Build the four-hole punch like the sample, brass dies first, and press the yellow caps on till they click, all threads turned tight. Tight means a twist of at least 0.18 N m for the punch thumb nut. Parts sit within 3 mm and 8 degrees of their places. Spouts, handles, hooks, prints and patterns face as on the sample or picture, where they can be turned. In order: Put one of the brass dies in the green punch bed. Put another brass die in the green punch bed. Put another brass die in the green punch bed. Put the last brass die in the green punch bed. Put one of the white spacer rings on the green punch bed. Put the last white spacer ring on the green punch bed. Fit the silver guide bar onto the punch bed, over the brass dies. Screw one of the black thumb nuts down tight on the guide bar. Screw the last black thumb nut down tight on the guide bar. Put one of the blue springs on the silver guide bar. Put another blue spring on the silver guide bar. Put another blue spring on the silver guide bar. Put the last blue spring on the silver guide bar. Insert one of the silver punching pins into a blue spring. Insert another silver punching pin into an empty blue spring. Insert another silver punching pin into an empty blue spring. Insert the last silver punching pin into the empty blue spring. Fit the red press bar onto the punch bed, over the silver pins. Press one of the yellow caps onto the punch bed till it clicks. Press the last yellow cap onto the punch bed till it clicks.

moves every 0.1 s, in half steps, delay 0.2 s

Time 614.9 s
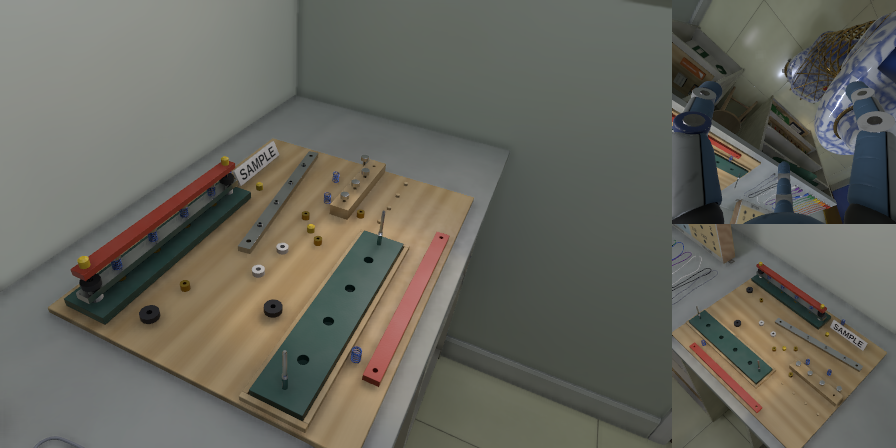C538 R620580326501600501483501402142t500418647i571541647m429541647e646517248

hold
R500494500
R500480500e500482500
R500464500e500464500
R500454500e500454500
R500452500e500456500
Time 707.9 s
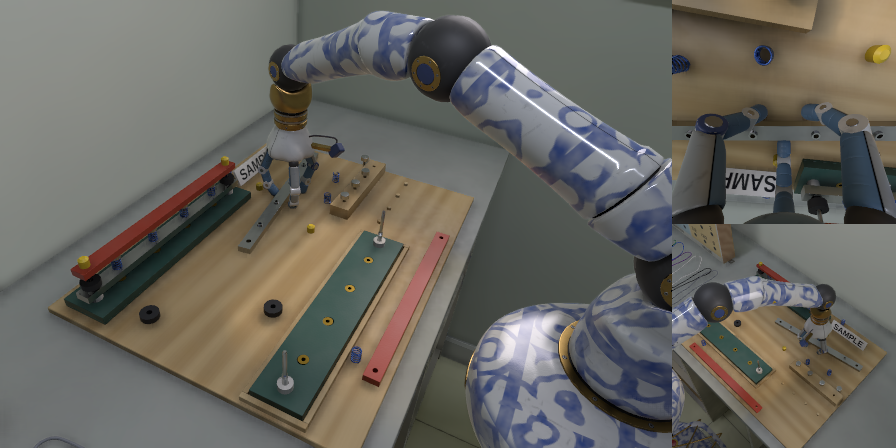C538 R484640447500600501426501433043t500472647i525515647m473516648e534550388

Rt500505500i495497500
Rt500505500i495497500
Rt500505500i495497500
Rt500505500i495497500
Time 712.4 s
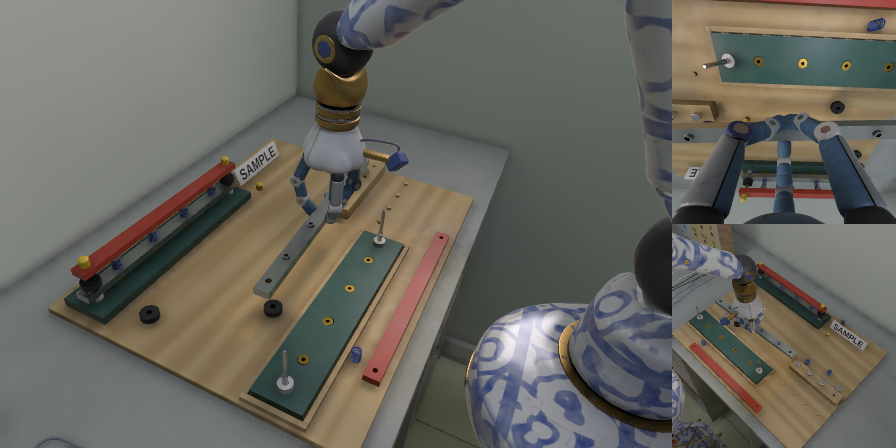C538 R504612390500600501419500442011t500495645i505503645m474515646e559503350

R525496428498504499500
R522500438
R515504456500502500500
R508508473
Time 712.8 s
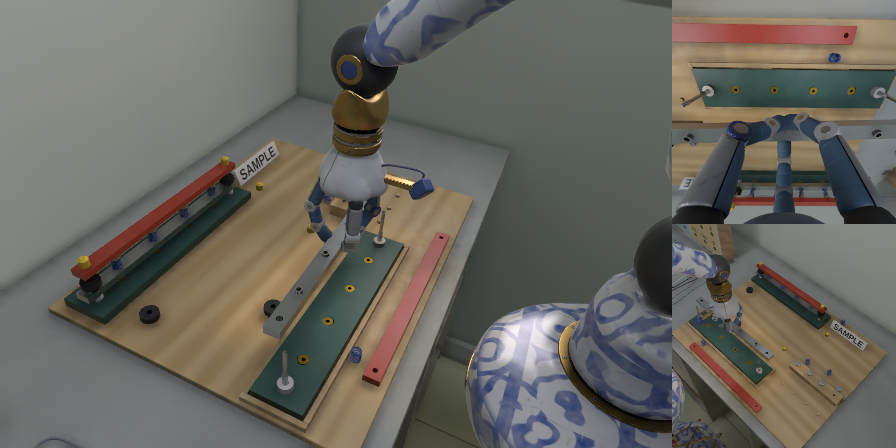C538 R509612375500600500417500444011t500495645i505503645m474515646e566499344

R504504489
hold
R500494500
hold
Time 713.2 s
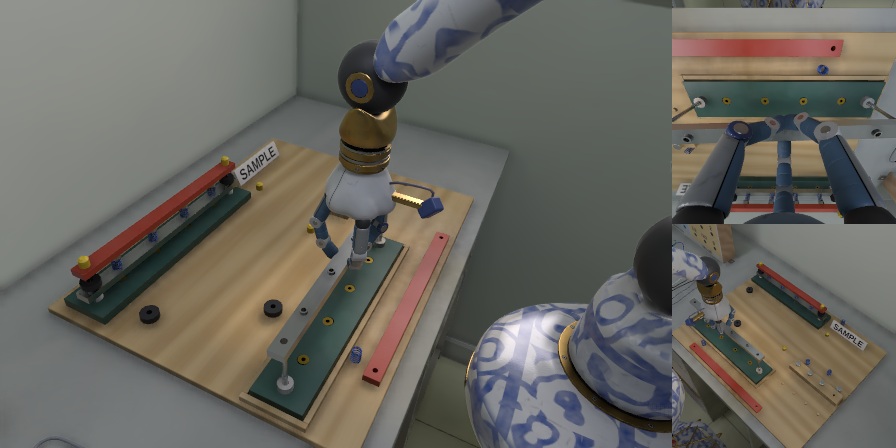C538 R510614372500600500417500444011t500495645i505503645m474515646e567499343

hold
hold
hold
R502500501497502501500
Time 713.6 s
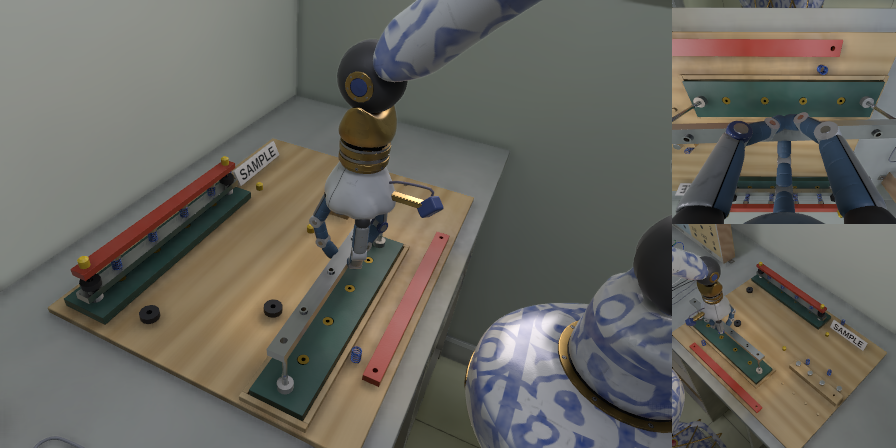C538 R510614372500600500417500444011t500495645i505503645m474515646e567499343

R502504501497502503500
R500506500497502503500
R500504500
hold
hold
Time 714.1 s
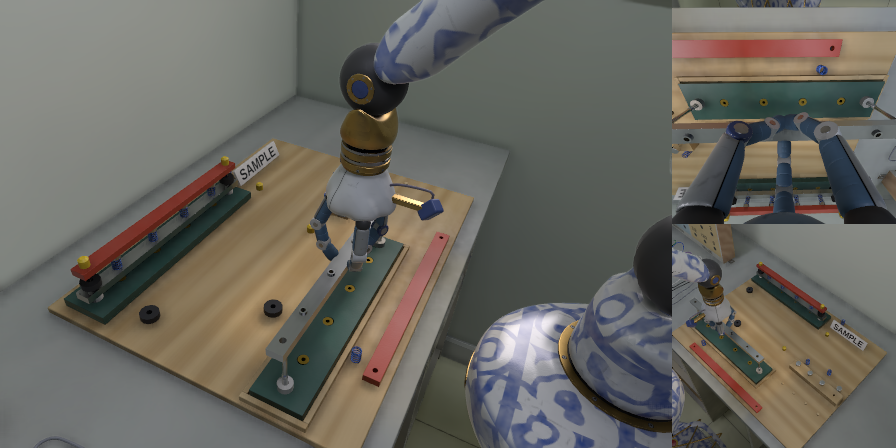C538 R510615372499600498416498445011t500495645i505503645m474515646e566499344

hold
R500496500
hold
hold
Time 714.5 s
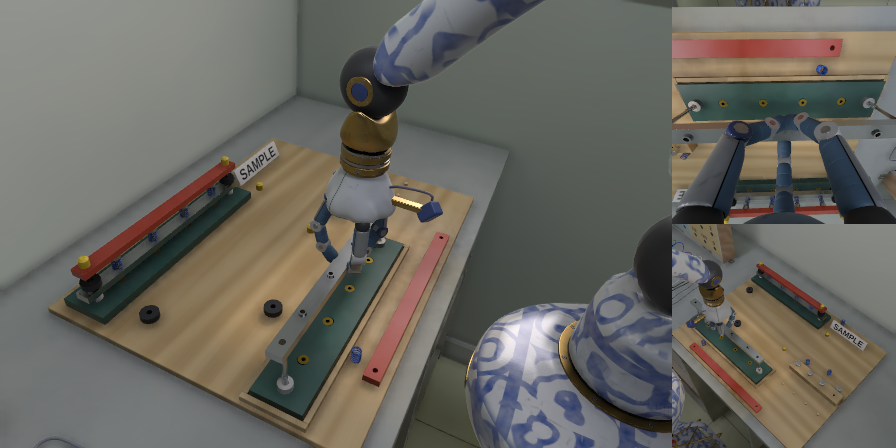C538 R510616372499600498416498445011t500495645i505503645m474515646e566499344

hold
R502500501499500502500
R502506501
R503508499
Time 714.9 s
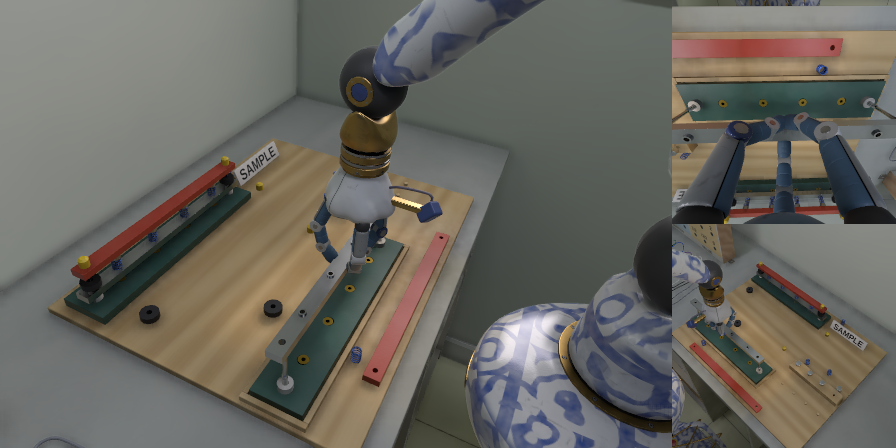C538 R510616372499600498416498445011t500495645i505503645m474515646e566499344

R501508498
R500508500
R500508500
hold
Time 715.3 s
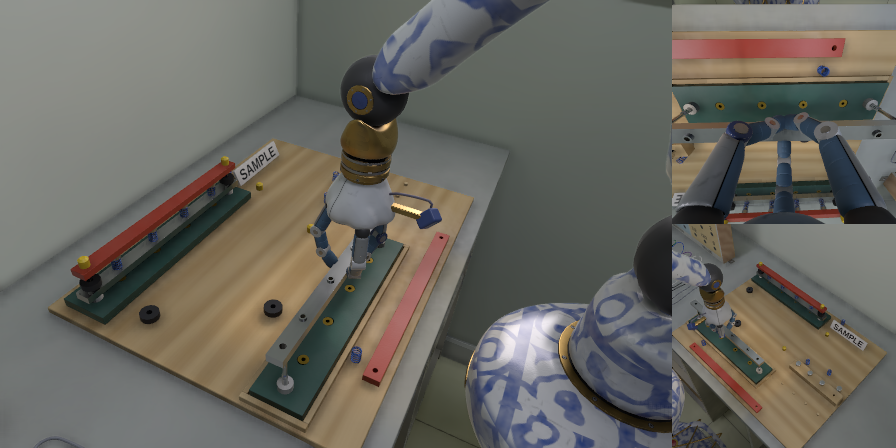C538 R510619372499600498416498445011t500495645i505503645m474515646e564500345

hold
hold
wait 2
R500508500e488504498
R500524500e478508500
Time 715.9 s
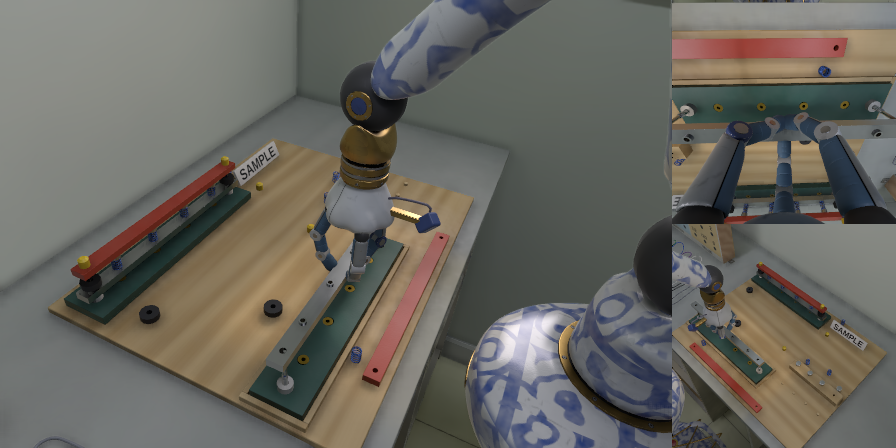C538 R510620372499600498416498445011t500495645i505503645m474515646e563500345

R500536500e473514505
R502536501
R502536501
R500532500
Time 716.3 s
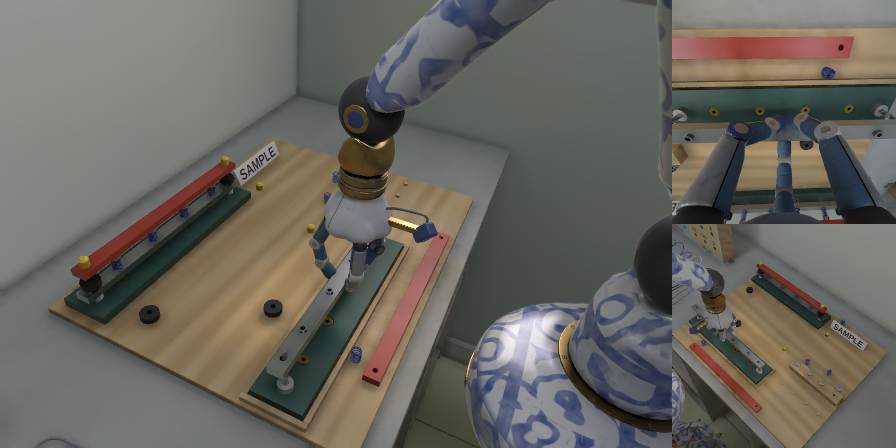C538 R510626372499600498416498445011t500495645i505503645m474515646e558503346

R500524500
R501516498i467481466m537478475
R501516498
hold
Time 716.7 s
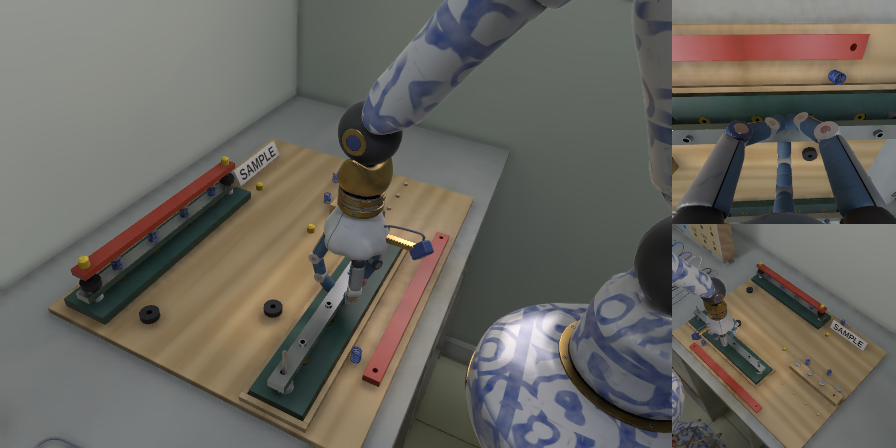C538 R510631372498600498416497445011t500495645i505503645m475515645e555504347

hold
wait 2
R502508501
R502504501
R502498501
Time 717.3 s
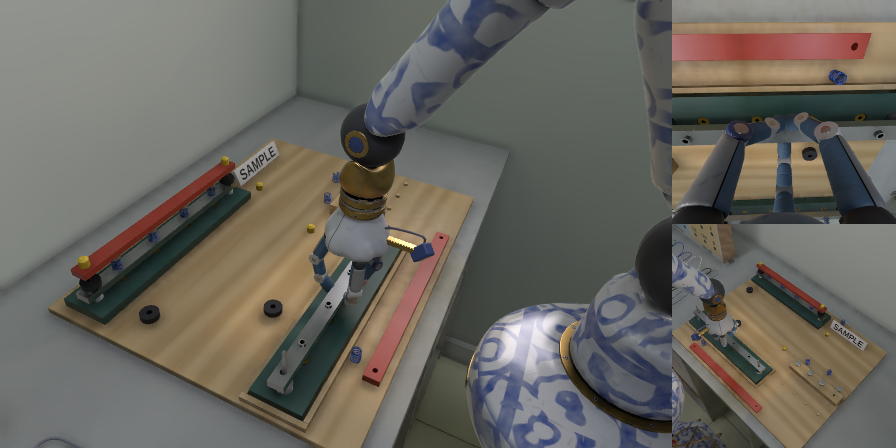C538 R510631372497600498416497445011t500496645i505503645m474515645e556504347

R503494499
hold
R500494500
hold
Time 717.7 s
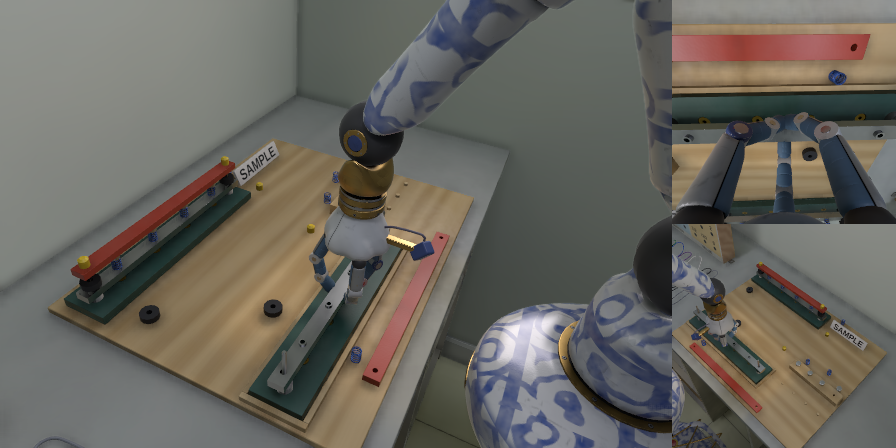C538 R511631372499600498416498445011t500495645i505503645m474515646e556504347

hold
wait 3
R500496500
R500500500503500499500
R500504500
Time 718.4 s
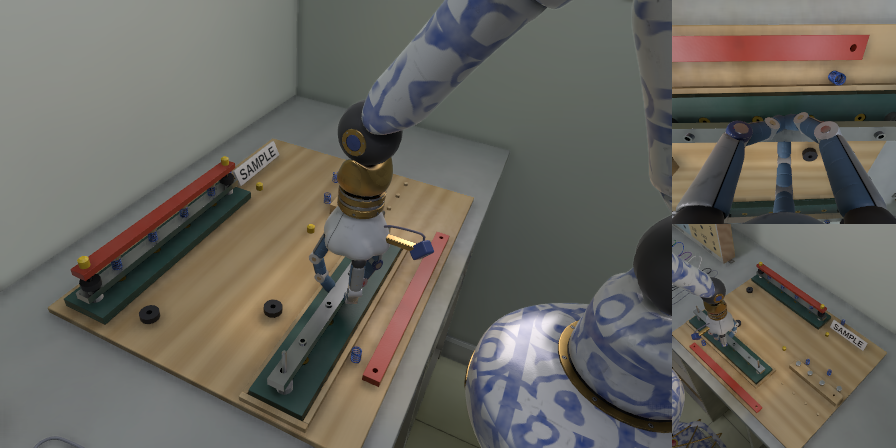C538 R511631372499600498416498445011t500495645i505503645m474515646e555504347

R501506498503500499500
R501506498
R501506498
R500504500
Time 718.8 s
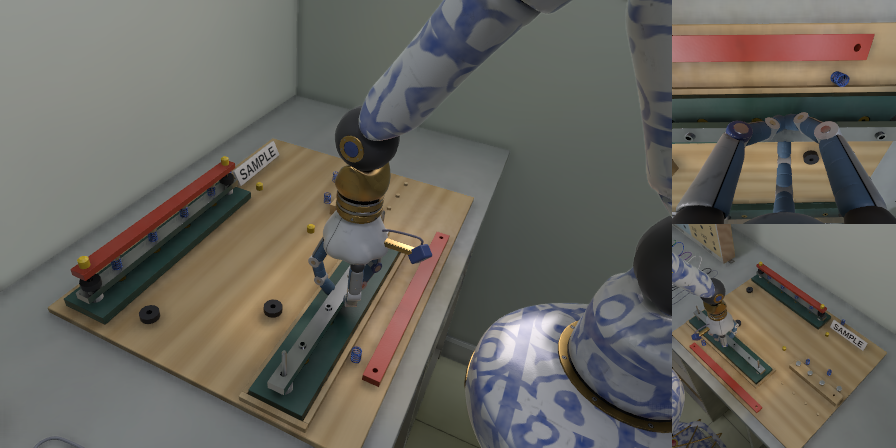C538 R511633372500600499416500445011t500495645i505503645m474515646e554505347

hold
hold
R500500500t500521485i473484476m530482483
Rt500507496i490494494m511493497
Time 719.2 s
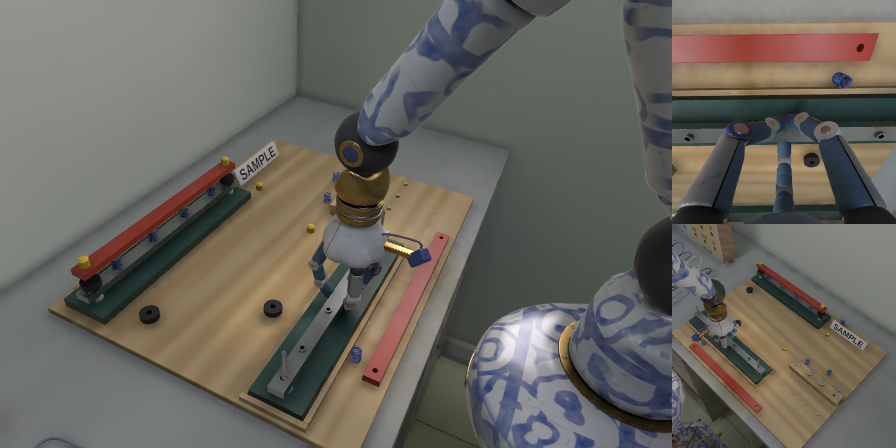C538 R511633372500600499416500445011t500495645i505503645m474515646e553505347

Rt500499500i501500500m500500501
Ri501501500m499501500
Rt500499499i501501499
Rt500499499i501501499m499501499
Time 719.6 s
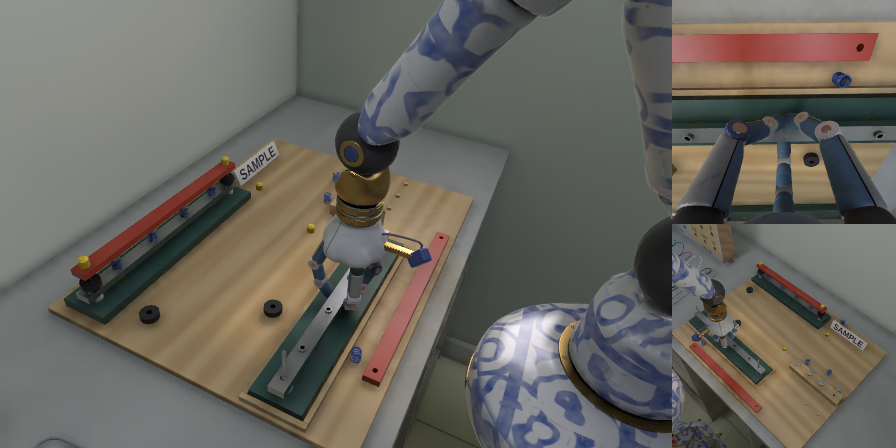C538 R511633371500600499416499445016t500493646i507504646m472516647e553505347

Rt500493500i505503500m496502500
Rt500480501i514508501m490506500
Rt500475501i519511501m486508500
Rt500480501i519511501m487508500
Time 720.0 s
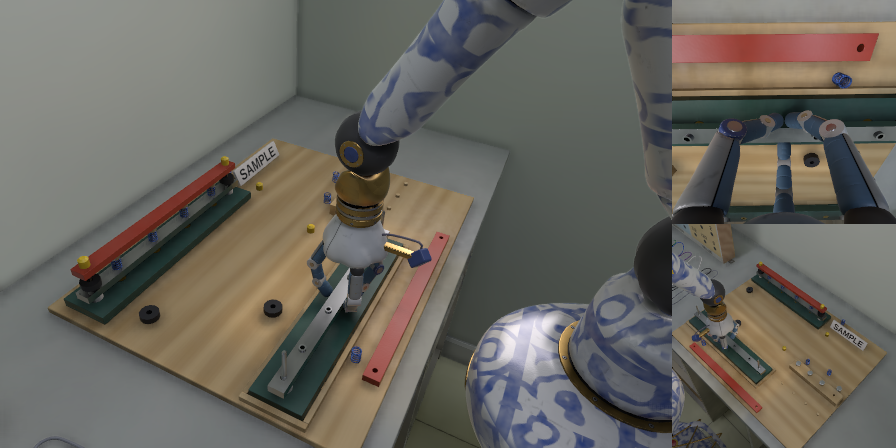C538 R510633372500600499416499445029t500484646i513507646m468519646e553505347

Rm493504500
Rm498501500
Rm501499500
Rm503498500
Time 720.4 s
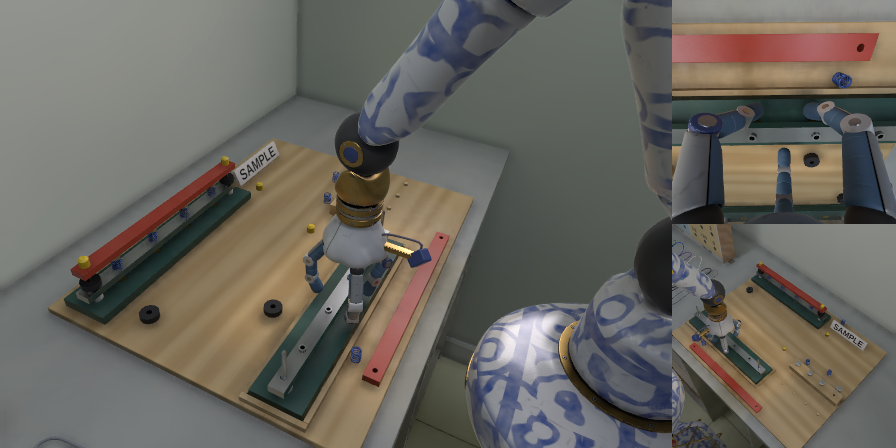C538 R510633372500600499416499445065t500464647i531518647m456525646e553505347

Rm504498500
Rm504498500
Rm504498500
Rm504497500
R500496500m504497500
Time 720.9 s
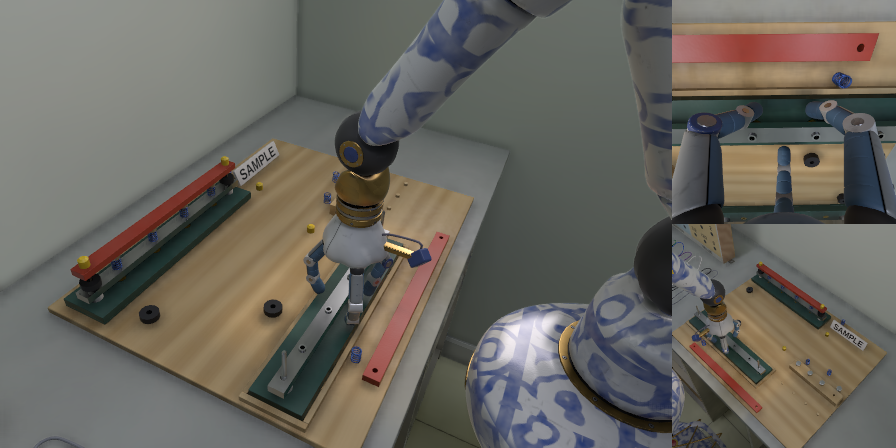C538 R511633371500600499416499445063t500464647i532518647m460523646e553505347

R500484500m504497500
R500472500m504498500
R500470500m504498500
R500474500
